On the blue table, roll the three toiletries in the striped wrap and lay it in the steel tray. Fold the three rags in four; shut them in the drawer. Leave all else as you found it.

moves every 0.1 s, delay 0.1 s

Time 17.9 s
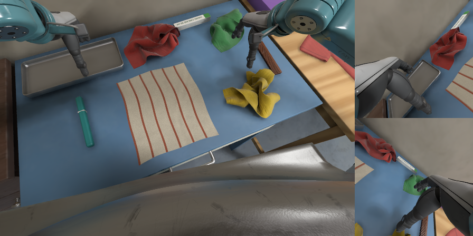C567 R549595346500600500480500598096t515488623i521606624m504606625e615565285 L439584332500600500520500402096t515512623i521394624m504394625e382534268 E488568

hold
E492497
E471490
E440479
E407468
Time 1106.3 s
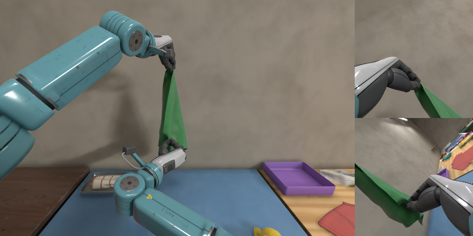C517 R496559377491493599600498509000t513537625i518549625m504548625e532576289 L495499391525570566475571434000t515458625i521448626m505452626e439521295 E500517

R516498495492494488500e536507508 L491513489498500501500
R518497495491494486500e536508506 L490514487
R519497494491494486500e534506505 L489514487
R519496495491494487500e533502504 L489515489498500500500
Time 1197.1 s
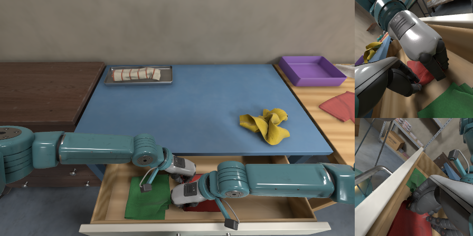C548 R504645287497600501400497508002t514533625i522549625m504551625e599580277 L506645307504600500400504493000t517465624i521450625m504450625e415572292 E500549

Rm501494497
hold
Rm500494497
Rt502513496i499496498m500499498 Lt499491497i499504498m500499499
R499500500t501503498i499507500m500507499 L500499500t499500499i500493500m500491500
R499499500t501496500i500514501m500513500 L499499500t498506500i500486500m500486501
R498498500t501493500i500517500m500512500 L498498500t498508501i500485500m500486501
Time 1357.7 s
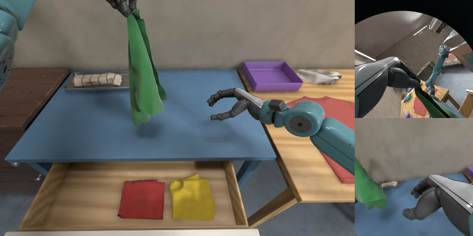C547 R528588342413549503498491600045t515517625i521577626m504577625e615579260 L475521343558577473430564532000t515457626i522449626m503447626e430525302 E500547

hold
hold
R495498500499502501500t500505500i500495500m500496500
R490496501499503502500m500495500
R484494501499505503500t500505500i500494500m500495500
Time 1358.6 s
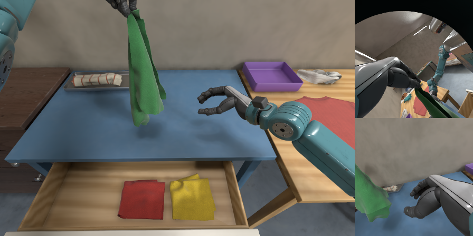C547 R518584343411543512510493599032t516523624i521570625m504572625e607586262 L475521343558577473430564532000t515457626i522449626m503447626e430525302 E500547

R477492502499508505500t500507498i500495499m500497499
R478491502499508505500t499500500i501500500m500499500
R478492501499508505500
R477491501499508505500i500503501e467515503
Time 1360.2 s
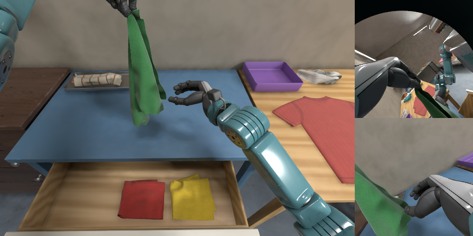C547 R499576346411531533534500594030t515524624i521569626m504570625e577602264 L475521343558577473430564532000t515457626i522449626m503447626e430524302 E500547

R491503504
R489503505
R489504506
R489504506
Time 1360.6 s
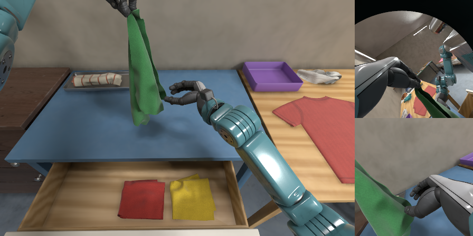C547 R495577348411531533534500594030t515524624i521569626m504570625e574603265 L475521343558577473430564532000t515457626i522449626m503447626e430524302 E500547

R489505505e494498506
R489504505e497496507
R491503505e499495507
R493502503e500496506
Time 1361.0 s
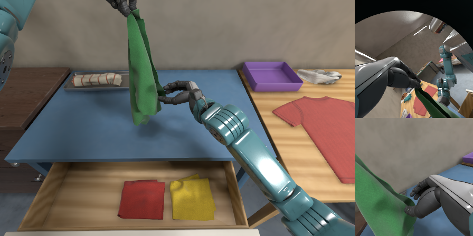C547 R491579350411531533534500594030t515524624i521569626m504570625e571602267 L475521343558577473430564532000t515457626i522449626m503447626e430525302 E500547

R497501502
hold
hold
R500500499
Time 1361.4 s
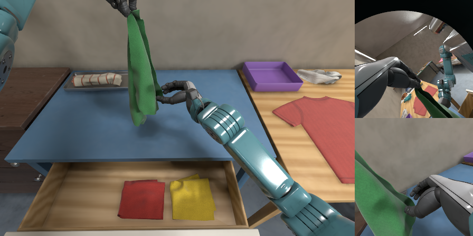C547 R489580351411531533534500594030t515524624i521569626m504570625e571601269 L475521343558577473430564532000t515457626i522449626m503447626e430524302 E500547

hold
hold
hold
hold
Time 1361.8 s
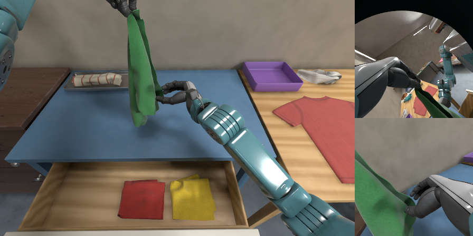C547 R489580351411531533534500594030t515524624i521569626m504570625e571601269 L475521343558577473430564532000t515457626i522449626m503447626e430524302 E500547

hold
hold
hold
hold
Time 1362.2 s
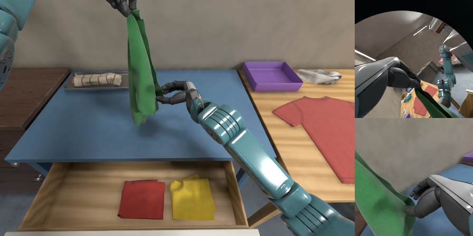C547 R489580351411531533534500594030t515524624i521569626m504570625e571601269 L475521343558577473430564532000t515457626i522449626m503447626e430524302 E500547

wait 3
R500500501t500504500i500495500m500497500
R499500501t500506500i500494500m500495500
R498500502i500493500e501497503
R498500502t500505500i500493500m500495500e503495505
R499500503t500504500i500493500m500495500e504495506
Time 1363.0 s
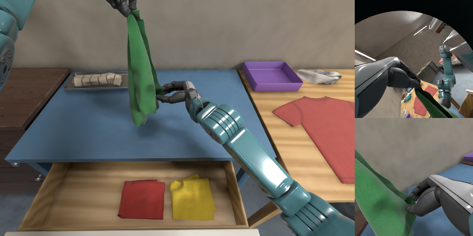C547 R489580351411531533534500594019t515530624i521563626m504565625e571601269 L475521343558577473430564532000t515457626i522449626m503447626e430525302 E500547

R499500502t500504500i500493499m500495500e503496506
R499500502t500505500i500493499m500495500e502497504
R499500502t500505500i500494500m500495500e500498502
Rt500505500i500495500m500495500e499499501
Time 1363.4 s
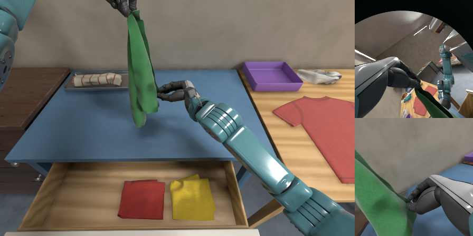C547 R488580352411531533534500594006t515535625i521554625m504559625e573599271 L475521343558577473430564532000t515457626i522449626m503447626e430525302 E500547

Rt500505500i500494499m500495500
Rt500505500i500495499m500495500
Rt500507500m500495500
Rt500506499m500494499
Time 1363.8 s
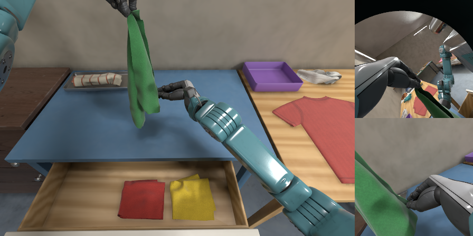C547 R488580352411531533534500594000t515537626i521551626m504553626e573599272 L475521343558577473430564532000t515457626i522449626m503447626e430524302 E500547

Rt500504498i500497499m500494499
Rt501510497i499494498m500499499
Rt502516495i499491497m500499499
Rt502522493i498488495m500497498
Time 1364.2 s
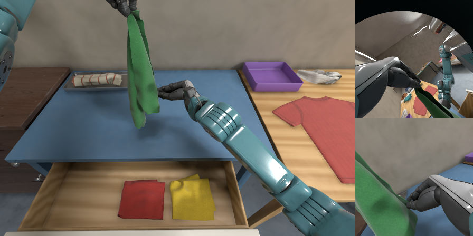C547 R488580352411531533534500594000t514537626i521550626m504549625e573599272 L475521343558577473430564532000t515457626i522449626m503447626e430524302 E500547

Ri498487495
Rt504519493m500497498
hold
hold
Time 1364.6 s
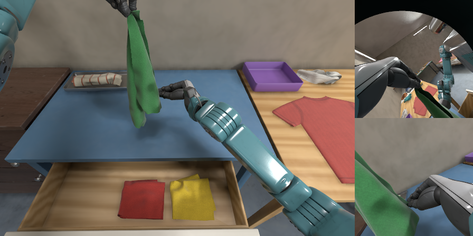C547 R488580352411531533534500594000t512543624i520546624m504550625e573599272 L475521343558577473430564532000t515457626i522449626m503447626e430524302 E500547

hold
hold
hold
hold
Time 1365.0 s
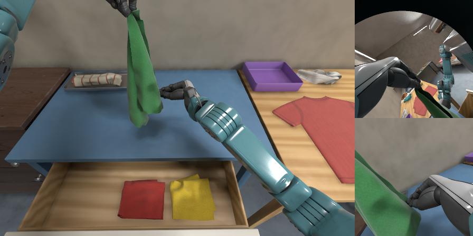C547 R488580352411531533534500594000t511544624i520545624m504551625e573599272 L475521343558577473430564532000t515457626i522449626m503447626e430524302 E500547

hold
hold
hold
hold
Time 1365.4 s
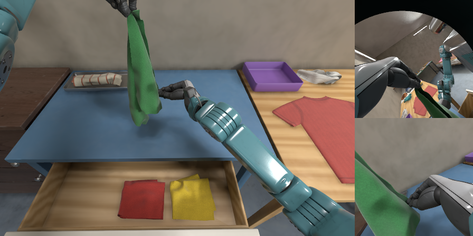C547 R488580352411531533534500594000t511544624i520545624m504551625e573599272 L475521343558577473430564532000t515457626i522449626m503447626e430524302 E500547

hold
hold
hold
hold
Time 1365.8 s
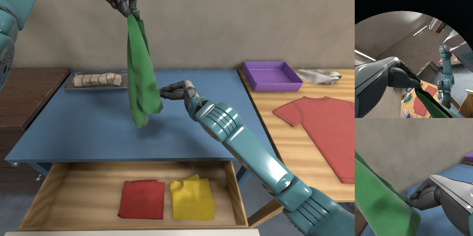C547 R488580352411531533534500594000t511544624i520545624m504551625e573599272 L475521343558577473430564532000t515457626i522449626m503447626e430524302 E500547

hold
hold
hold
hold
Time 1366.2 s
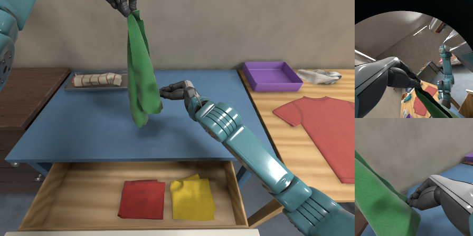C547 R488580352411531533534500594000t511544624i520545624m504551625e573599272 L475521343558577473430564532000t515457626i522449626m503447626e430524302 E500547

hold
hold
hold
R501500500500499500500
R503500500500496500500t505508497i500500499m501500499
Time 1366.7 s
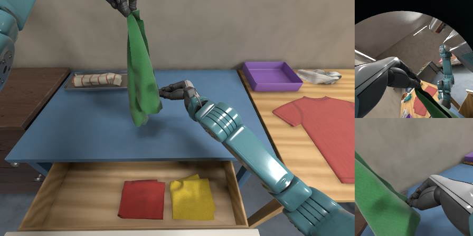C547 R488580352411531533534500594000t511544624i520545624m504551625e573599272 L475521343558577473430564532000t515457626i522449626m503447626e430524302 E500547

R504500501500493499500t504493499i501512502m500510500
R505499501500491500500t504483500i501520501m500516501
R505499501500491500500t504483501i501518501m500513500
R506499502500491500500i500512500
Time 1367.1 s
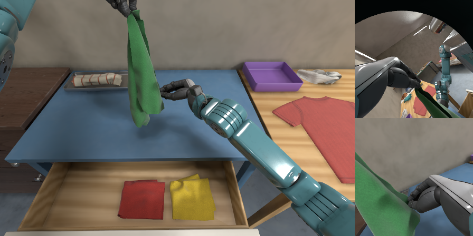C547 R490580352408531525526500597004t514538623i521555625m504560625e578596274 L475521343558577473430564532000t515457626i522449626m503447626e430524302 E500547

R506498502500490500500
R506498501500490500500m500501500
R506499501500491500500
R505499501500491500500
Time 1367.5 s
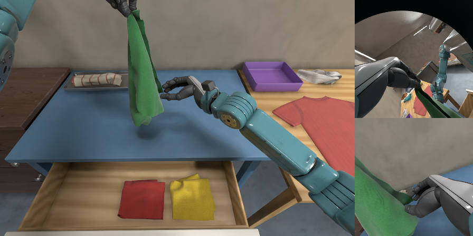C547 R492579352406531512512500599025t515527624i521567625m504567625e586589277 L475521343558577473430564532000t515457626i522449626m503447626e430525302 E500547

R505499501500490500500
R506498502500490500500
R506499501499490500500
R506498502499491500500e513473510
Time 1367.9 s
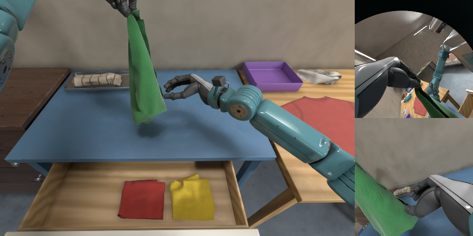C547 R494578352405531499498500600026t515526624i521567625m504567625e593580281 L475521343558577473430564532000t515457626i522449626m503447626e430525302 E500547

R505498502500493500500e509479508
R503499501500495500500e504488505
R502500500
hold
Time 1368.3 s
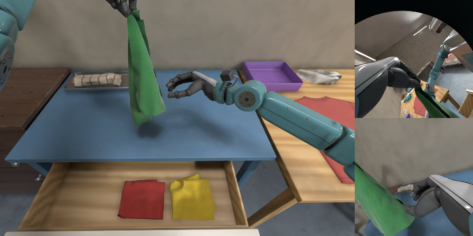C547 R496578353406531488488500599026t515526624i521567625m504567625e597572284 L475521343558577473430564532000t515457626i522449626m503447626e430525302 E500547

hold
R499500500
hold
hold
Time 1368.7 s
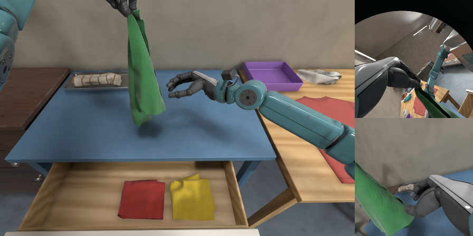C547 R496578353406531488487500599026t515526624i521567625m504567625e597571285 L475521343558577473430564532000t515457626i522449626m503447626e430525302 E500547

hold
hold
hold
hold
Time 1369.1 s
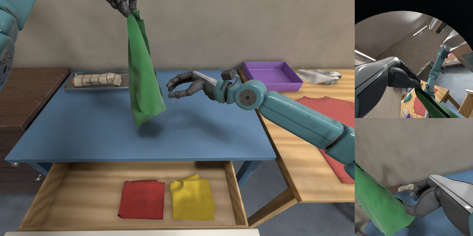C547 R496578353406531488487500599026t515526624i521567625m504567625e597571285 L475521343558577473430564532000t515457626i522449626m503447626e430525302 E500547

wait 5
R499500500
R497501501
R494501501
R493502501
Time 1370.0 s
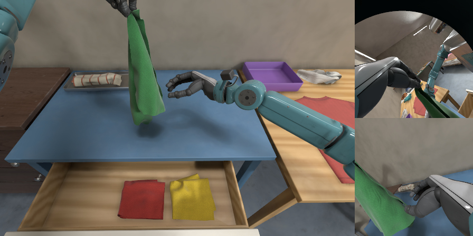C547 R496578353406531488487500599026t515526624i521567625m504567625e596571285 L475521343558577473430564532000t515457626i522449626m503447626e430525302 E500547

R492502502
R492502502500499500500
R492501501
R493502502
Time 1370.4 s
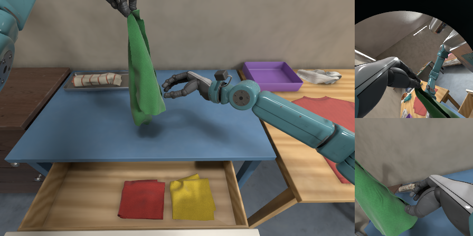C547 R492579353406531487487500599026t515526624i521567625m504567625e594572286 L475521343558577473430564532000t515457626i522449626m503447626e430525302 E500547

R494501503
R497501505
R499501507
R500500508
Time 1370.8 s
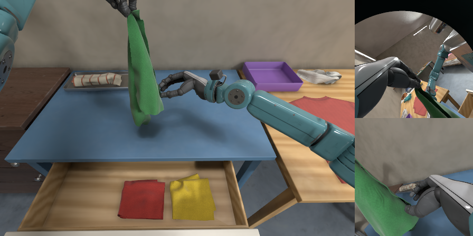C547 R490579355406531487486500599026t515526624i521567625m504567625e591572287 L475521343558577473430564532000t515457626i522449626m503447626e430524302 E500547

R500500508
R501500508
R501500507
R501500505
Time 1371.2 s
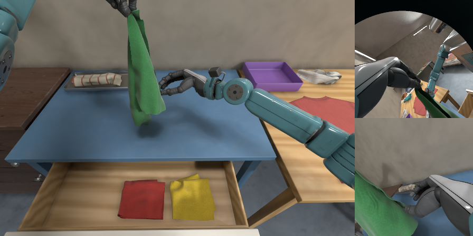C547 R490579358406531487486500599026t515526624i521567625m504567625e589572288 L475521343558577473430564532000t515457626i522449626m503447626e430525302 E500547

R500500502
hold
hold
R500500500
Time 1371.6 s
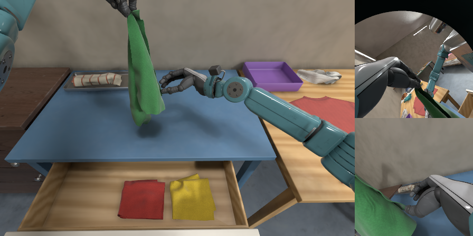C547 R490579359406531487486500599026t515526624i521567625m504567625e588572289 L475521343558577473430564532000t515457626i522449626m503447626e430525302 E500547

R500500502
R499500504
R498500506
R498500508
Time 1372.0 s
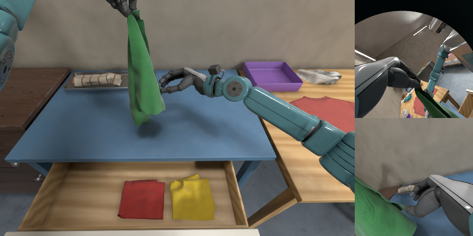C547 R490579360406531487486500599026t515526624i521567625m504567625e588572289 L475521343558577473430564532000t515457626i522449626m503447626e430525302 E500547

R498500510
R498500511
R500500509
R504499506
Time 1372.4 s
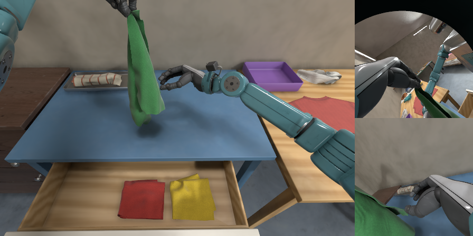C547 R489579365406531487486500599026t515526624i521567625m504567625e584572291 L475521343558577473430564532000t515457626i522449626m503447626e430525302 E500547

R509499503
R512500502501501500500
R510500499
R506499494500500500500
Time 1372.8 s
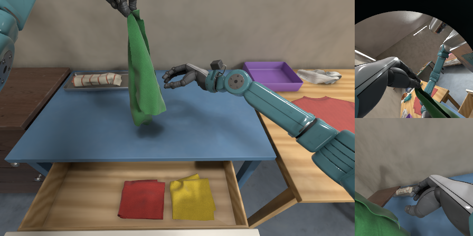C547 R493579366406531488487499599026t515526624i521567625m504567625e584573290 L475521343558577473430564532000t515457626i522449626m503447626e430525302 E500547

R503499490
R502500489e512497496
R502499489
R502499489
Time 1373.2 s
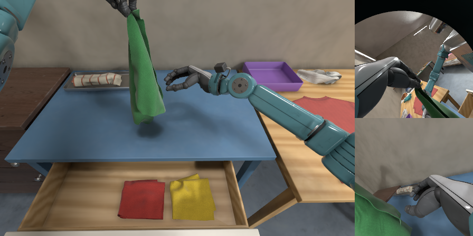C547 R494579362406531488487500599026t515526624i521567625m504567625e589572289 L475521343558577473430564532000t515457626i522449626m503447626e430525302 E500547

R502499489
R502499489
R502499490
R501500492
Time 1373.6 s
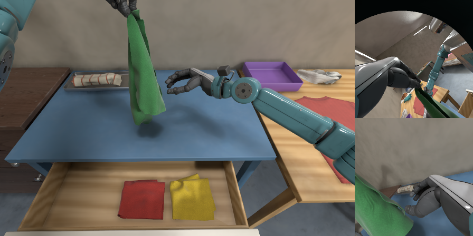C547 R495578357406531488487500599026t515526624i521567625m504567625e593572287 L475521343558577473430564532000t515457626i522449626m503447626e430525302 E500547

R501500495
hold
hold
hold
R501499499500501500500t500494500i500506500m500506500 L500500501500498500500
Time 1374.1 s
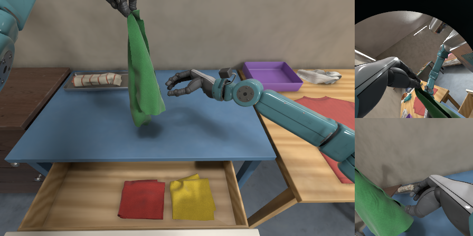C547 R496578355406531487487500599026t515526624i521567625m504567625e595572286 L475521343558577473430564532000t515457626i522449626m503447626e430525302 E500547

R502499498500502500500t500488500i500512500m500512500 L499500501500495500500
R503498496500503500500t500488500i500512500m500512500 L497500501500491500500
R504498495500504499500e509496497 L497500501500489500500
R505498495500505499500e509498496 L498500501500488499500e471521494
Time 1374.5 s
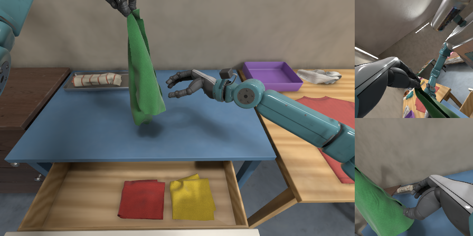C547 R496578355406531490489500599046t515517624i521578625m504577625e596571285 L475521343560577477428564527000t515457626i522449626m503447626e424530302 E500547

R505498495500505500500e506502494 L498500501500487499500
R505498495500504500500e504506493 L497500501500487500500
R505497495500504499500e503507493 L497499500500487500500
R505498495499505499500e503509493 L498500501500488499500
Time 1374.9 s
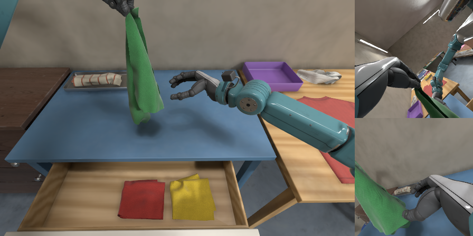C547 R499577353405532497496500600052t515513624i521580625m504580625e599572283 L474521344563577489424564514000t515457626i522449626m503447626e413538299 E500547

R505498495500505499500 L498500501500488499500
R505498495500504499500 L497500502500487500500
R505498495500504500500 L497500501500487500500
R504498495500505500500 L498500501500488499500
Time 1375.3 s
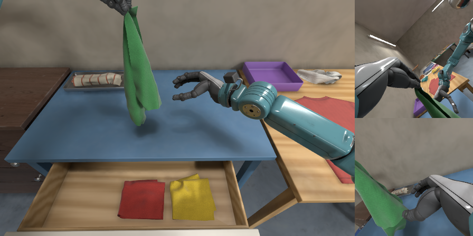C547 R501576351406534503503500600052t515513624i521580625m504580625e600575280 L473521345564577501423564499000t515457626i522450626m503447626e404542295 E500547

R503499496500505499500 L498500501500488499500
R501498496500504499500 L498500501500487500500
R500498496500504500500 L499500501500487500500
R499499495500505500500 L499500501500488500500
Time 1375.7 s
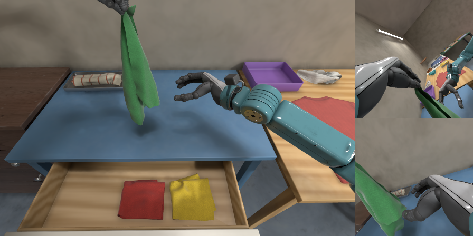C547 R502575349407534509510500599052t515513624i521580625m504580625e600579277 L472521346563576512425565485000t515457626i522450626m503447626e398545291 E500547

R498499496500505500500 L499500501500488500500
R497499496500505500500 L499500501500488500500
R498498496500505500500 L499500501500487500500
R498499495500504500500 L499500501500487500500
